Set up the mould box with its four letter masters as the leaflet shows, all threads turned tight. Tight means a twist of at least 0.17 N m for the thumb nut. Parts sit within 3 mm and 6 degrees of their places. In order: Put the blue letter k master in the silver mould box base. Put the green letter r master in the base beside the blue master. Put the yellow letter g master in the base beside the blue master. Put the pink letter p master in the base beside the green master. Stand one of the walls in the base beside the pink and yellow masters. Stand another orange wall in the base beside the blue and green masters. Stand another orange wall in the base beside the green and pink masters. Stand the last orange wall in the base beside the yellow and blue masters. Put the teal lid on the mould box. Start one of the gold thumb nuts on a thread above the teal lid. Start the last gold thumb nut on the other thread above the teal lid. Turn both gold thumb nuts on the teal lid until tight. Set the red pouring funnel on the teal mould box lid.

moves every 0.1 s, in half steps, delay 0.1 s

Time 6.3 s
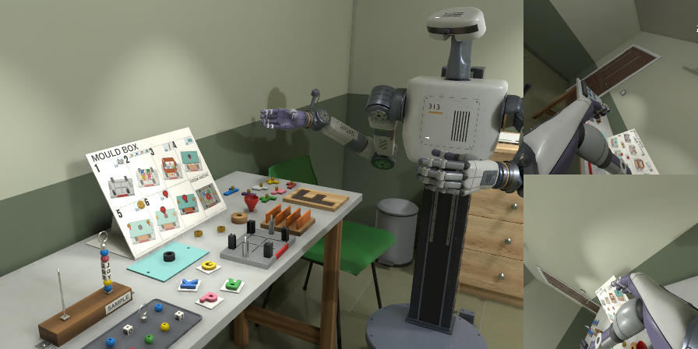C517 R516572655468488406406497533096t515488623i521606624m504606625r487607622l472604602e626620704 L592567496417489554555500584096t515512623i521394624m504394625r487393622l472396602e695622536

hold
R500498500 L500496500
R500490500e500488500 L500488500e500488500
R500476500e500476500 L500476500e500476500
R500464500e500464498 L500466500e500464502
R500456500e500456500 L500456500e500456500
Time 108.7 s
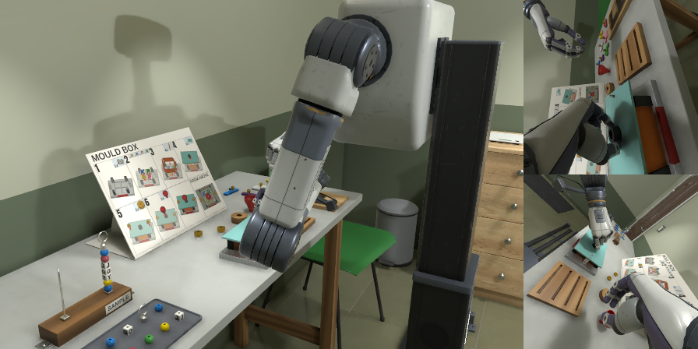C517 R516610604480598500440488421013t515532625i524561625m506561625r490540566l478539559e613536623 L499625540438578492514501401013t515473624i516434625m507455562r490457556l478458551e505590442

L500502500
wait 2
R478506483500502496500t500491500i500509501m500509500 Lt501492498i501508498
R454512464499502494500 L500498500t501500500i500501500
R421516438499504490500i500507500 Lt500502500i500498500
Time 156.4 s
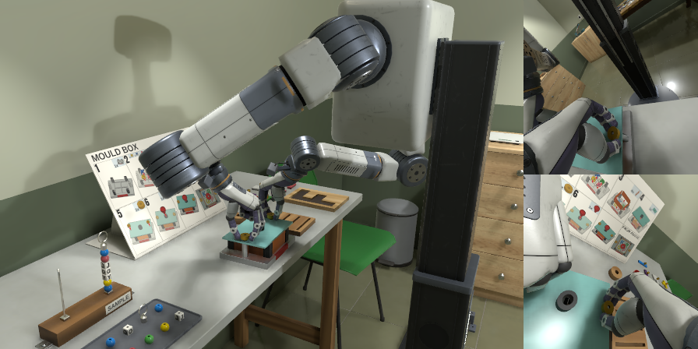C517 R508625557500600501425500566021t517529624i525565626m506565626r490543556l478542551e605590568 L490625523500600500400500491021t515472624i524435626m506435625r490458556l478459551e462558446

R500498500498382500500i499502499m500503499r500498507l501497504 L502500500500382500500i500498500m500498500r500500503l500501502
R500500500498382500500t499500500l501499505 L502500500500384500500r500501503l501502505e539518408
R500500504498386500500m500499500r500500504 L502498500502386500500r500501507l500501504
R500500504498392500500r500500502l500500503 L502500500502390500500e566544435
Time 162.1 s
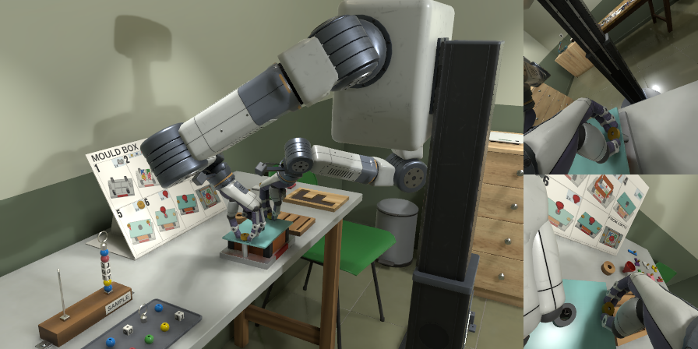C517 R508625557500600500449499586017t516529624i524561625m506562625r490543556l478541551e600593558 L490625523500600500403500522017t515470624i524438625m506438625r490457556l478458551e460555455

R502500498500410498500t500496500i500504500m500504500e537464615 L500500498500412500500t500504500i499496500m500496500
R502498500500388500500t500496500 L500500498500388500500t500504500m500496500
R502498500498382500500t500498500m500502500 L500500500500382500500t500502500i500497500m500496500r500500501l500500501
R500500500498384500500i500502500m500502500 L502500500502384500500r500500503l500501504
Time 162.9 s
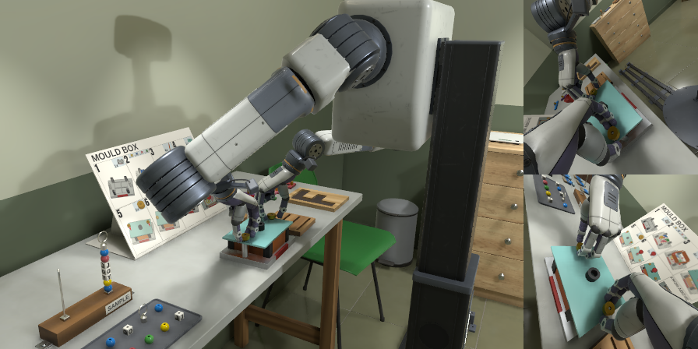C517 R508625557501600501403501476028t516525624i524567625m506568626r490542558l478540552e604571603 L490625523500600499450499413028t515475624i523432625m506431625r490459560l478460555e468561424

R500498502498396500500r500499505l500500502 L500498500500396502500t500500501r500500502l500500502
R498500504498396500500 L502500502500394502500r500500502
R498500502498392500500l501500502 L500502502500392502500l501500501
R496498500498388498500r500500502 L502502500500388502500r500501501l501500501
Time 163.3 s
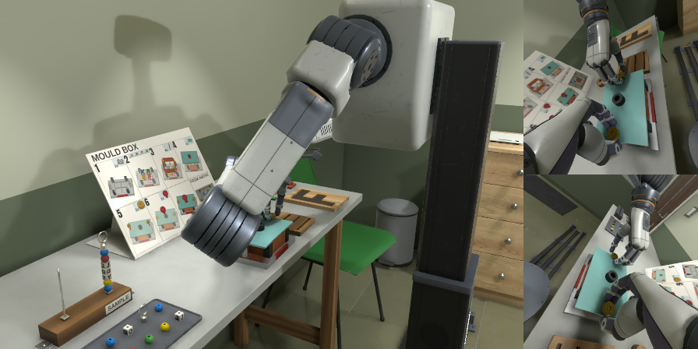C517 R508625557500600502441501419028t515525624i524568625m506568626r490540564l478540556e590558616 L490625522501600499518499402029t515475624i524431625m507431625r490459564l478460558e487575416

R498498498498386498500r500500501l500500502 L500500500500386504500r500501501
R498498498498382498500l500500502 L502500500500382502500
R498500498498380498500 L502500500498382502500r500500501e624554597
R498500498498398498500 L502500500498398502500e586534593
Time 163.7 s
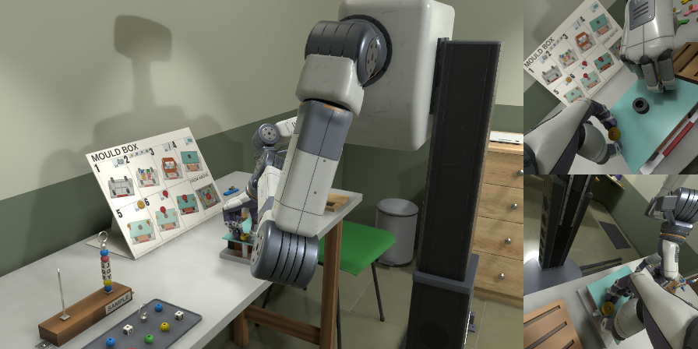C517 R508625557499600501514501401028t515525624i524568625m506568626r490540566l478539558e572558614 L490625523501600501581500442028t515475625i524431625m507431625r490460565l479461559e513589425

R498500500500440498500 L502500500498438502500
hold
hold
hold
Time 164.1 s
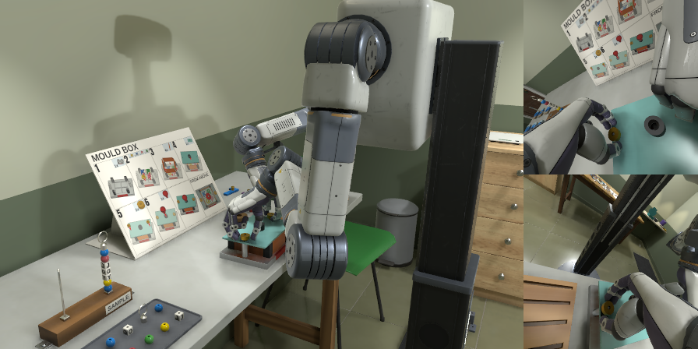C517 R508625557500600500557500418028t515525624i524568625m506568626r490540566l479539559e560557611 L490625522500600500599500486028t515475625i524431625m507431625r490460566l479460559e524594437

R502500498500504500500t500503500i500496500m500495499 L502500502498506500500t500495500i500504500m500504500
R502500498500510500500t500504500i500495500m500494499 L502500502498512500500t500494500i500505500m500505500
R502500500500514500500i500495500m500494500 L500500500500516500500t500494500i500505500m500505500
R500500500500514500500t500499500i500495500m500495500 L500500500500516500500t500495500i500505500m500505500
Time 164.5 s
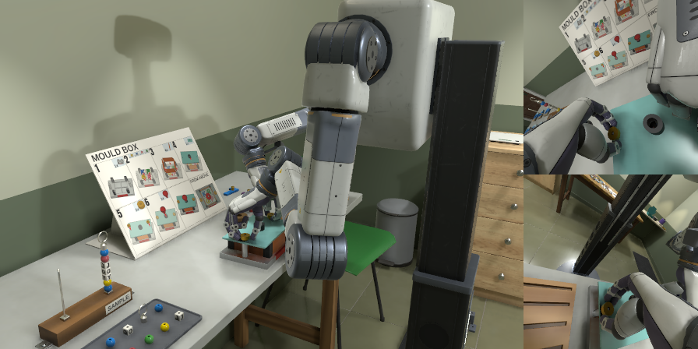C517 R508625557500600500554500416023t515527624i524565625m506564625r490540566l479539559e561557611 L490625523500600499598500482022t515471625i524434625m507434625r490460566l479460559e523594437

R500500500500514500500i500495500m500498500 L500500500500514500500t500495498i500502499m500502499
R500500500500522500500i500494500m500501500 L500500500500522500500t501485495i499506498m499506497r500500498l500500499
R500500502500558500500i500494500 L500502500500558500500t502477491i498510496m499510495r500500497l500500497e442480447
R500500500500598500500t501505500i499497499m500496499 L498500500500598500500t502475491i498512496m499512495
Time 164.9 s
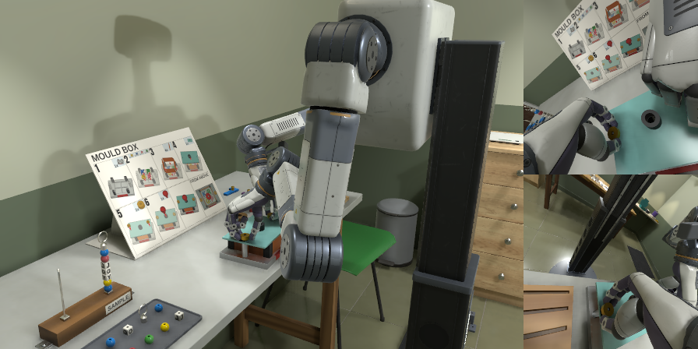C517 R508625557500600500545500411020t515526624i524560626m507562626r490540566l479539559e564558612 L490625522500600499596500471017t516469624i524436625m506436625r490460566l479460559e521593433

R500500502500620500500t501514497i498494497m499491497r500500498l500500498 L498500500500620498500r500500497
R498500502500624502500t502522493i497490495m499487494r500500497 L498500500500622498500t501476491r500500497l501499498e361422430
R498500502500616502500t502524492i498489495m499486494r500500497l501500497e602508502 L498500500502616498500l501499498
R500500502500610502500t502522492r500500497e594522485 L498500500500610498500r500500497l501499498
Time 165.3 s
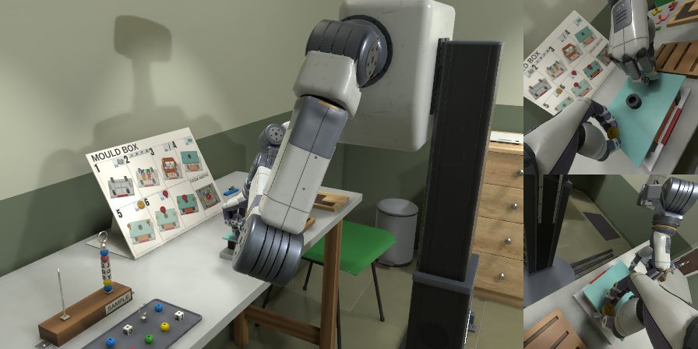C517 R508625557501600501474501403016t515529624i524558625m506562626r490540564l478539558e582558616 L490625522499600499552499415015t516467624i524438625m505437625r490460562l479460556e499583419

R500500502500606502500r500500497l501501498 L500498502500606498500l500500498
R502500502500604502500t502519494m500488495r500500497l501501498 L500500502500604498500r500499497l500500498
R502500500500604500500t502521493i497489496m500486494r500500497l500500498 L500500502500604496500e417436539
R502500500500606500500r500500497l500500498e559580408 L500500502500604498500r500499498l500499498
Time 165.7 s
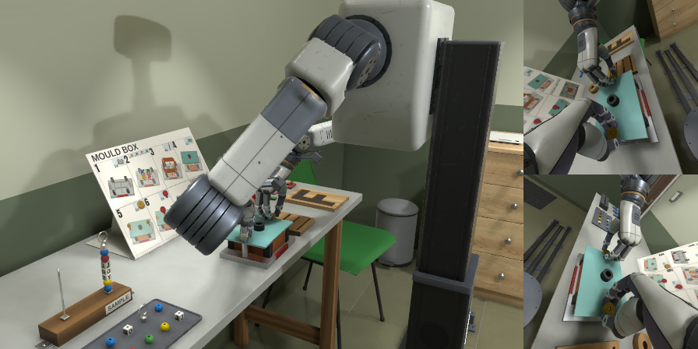C517 R508625557500600500416500445015t515530624i525558625m506562626r490540561l479540555e598564611 L490625522499600499482499402015t516468624i524438625m505437625r490460559l479459553e476567419

R502500500502608500500l500500498 L500500502500606498500
R502500500502614500500r500501498l500501498 L500500502500614498500
R502500500502622498500 L502500502500622498500t500476490r499499499
R502500500500628498500e484580327 L502500502500628498500
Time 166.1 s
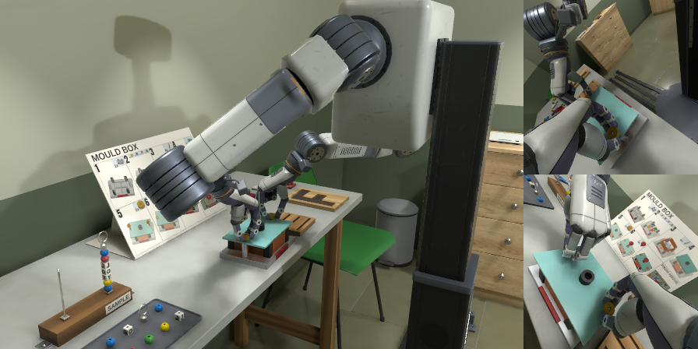C517 R508625557500600500401500515015t515531624i524558625m506562626r490540558l479540552e607580590 L490625522499600500421499438015t516467624i524438625m505437625r490459557l478459551e465559431

R504500500500632498500i497488495m499485493r499501499l500501499 L502500502498632500500
R506500499502604498500 L502498502498604500500
R506500499502558498500 L504498500498560500500
Rr500502499
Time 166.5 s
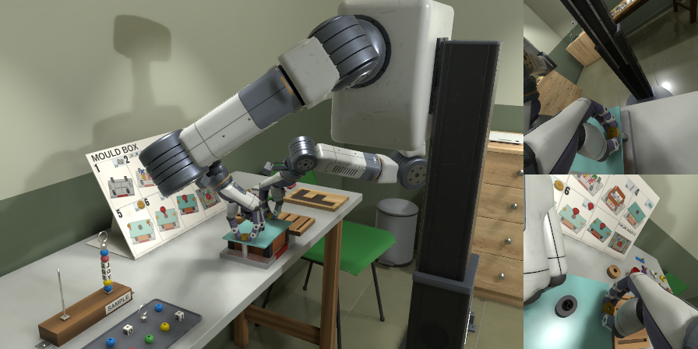C517 R508625557499600500443500582015t515530624i524559625m506562626r490541557l478542551e602593558 L490625523500600500401500515015t515467624i524437625m505437625r490458556l478458551e461557452

R504500498500502498500 Lt501477491r500499499
hold
R502500500500500500500
hold
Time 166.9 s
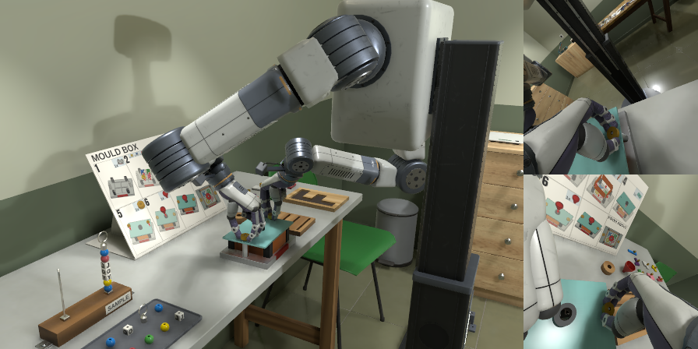C517 R508625557499600500450499587015t516530624i524558625m506562626r490543556l478542551e601593555 L490625523500600500403500524015t515467624i524438625m505437625r490457556l478458551e462557455

hold
hold
R502500498500494498500t501519494i498491497m500489495 L502498500500494500500t501480493i498509497m500510496
R504500496500482496500t500508498i499496499m500495498 L502498500500482500500t500492498i499504499m500504499
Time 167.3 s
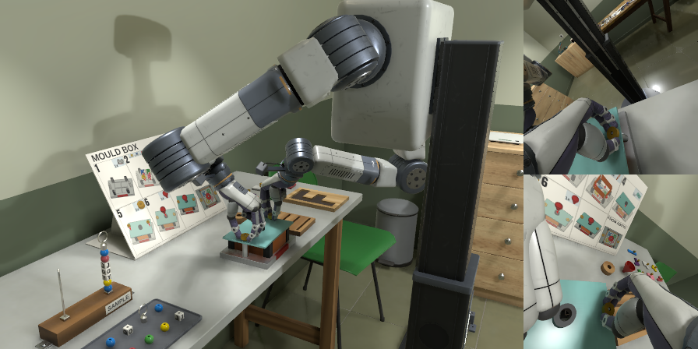C517 R508625557499600500451499587015t516530624i524558625m506561625r490543556l478542551e601593555 L490625523500600500403500523015t515467624i524438625m505437625r490457556l478458551e462557455

R502500498500444496500t500499500i500501500m500501500 L502498498500448500500t500501500i500499500m500499500
R502500498500408498500t499497500i500502500m500502500e537466619 L502500498500412502500t501503500i500497500m500497500
R502500498500384498500t499495500i500504500m500504500 L502500498500388502500t501504500i500495500m500495500
R502500496498380498500t499495500i500509500m500507500r500499504l501498502 L502500500500382500500
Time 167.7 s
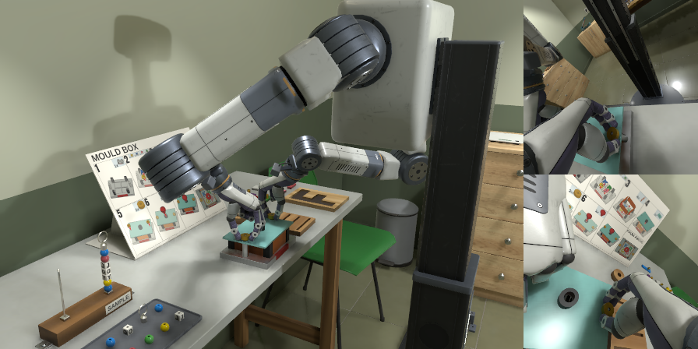C517 R508625557500600501420499560020t516527624i525561625m506563626r490543556l478542551e605590566 L490625522499600500402499482021t514471624i524435625m505434625r490457556l478458551e462558446

R502500496498380498500t499496500i500509499m500505499l501498503 L500500500500382500500t500502500i500498500m500499500
R502500498498382500500t499500500i499505500m500502500r500498507l501498506e476404652 L498500500500384500500t500502500r500501502l500501501
R502500500498384500500l500499505 L500500500502386500500t500502500m501500500r500501504l500501503e549524421
R502500502498390498500r500501503l500499503 L502500500502390500500i500499500l500501503
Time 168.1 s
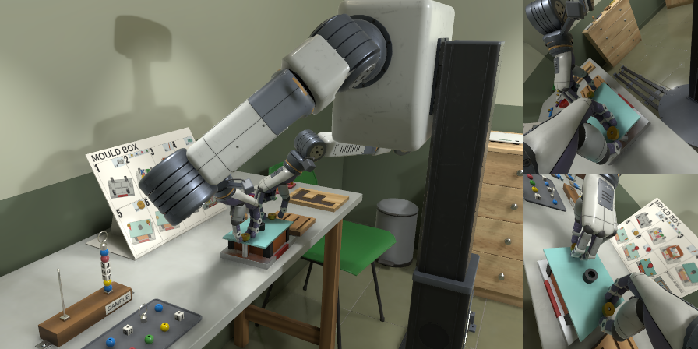C517 R508625557500600501401500484030t515524624i524570625m506569625r490541562l479539556e606576596 L490625522500600498443499418026t514473624i524433625m505432625r490458557l478459552e467560427

R500500502498394498500i500499500r500500502l500500502 L502500500502394502500r500501506l501501505
R500500502498394498500r500500502l500500502e427446554 L500500500502396502500r500500504
R500500502498394500500 L500500502502396502500r500500503l500500503
R500500500496390500500r500499501 L500500500500392502500r500500502l500500502
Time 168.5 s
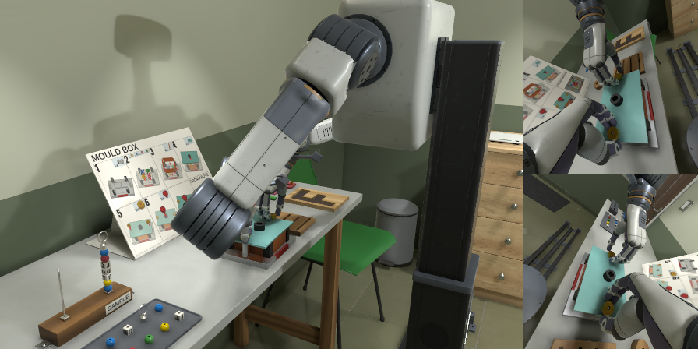C517 R508625557500600502435501424029t515525624i524569625m506568626r490541565l478539559e594561613 L490625522501600500511500401028t514474624i524432625m506432625r490459563l479460557e481570417

R500500500498386498500r500499501 L500500502498388504500r500500502
R498498498498384498500 L498500500498384504500
R498498498498380498500 L500500502500380502500r500501501l501500501
R498498498498382498500 L500502500500382502500r500501501e622556595
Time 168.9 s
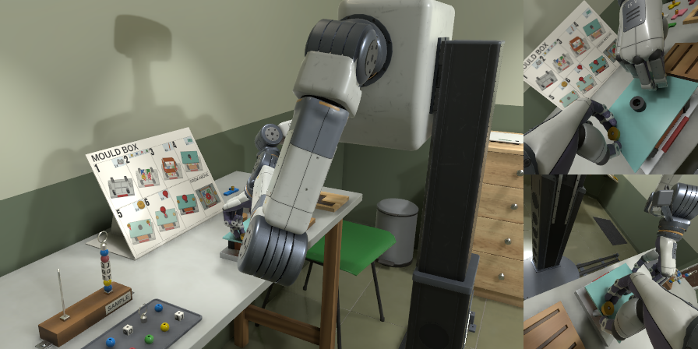C517 R508625557500600501506501400029t515525624i524569625m506568626r490540566l478539559e577559614 L490625523501600500577499436028t514474624i524432625m506432625r490459565l478460558e504586422

R500498498498402498500 L502502500498402502500
R500498500498442498500 L502500498496442502500l500501501
R500500502500478498500
R500500500
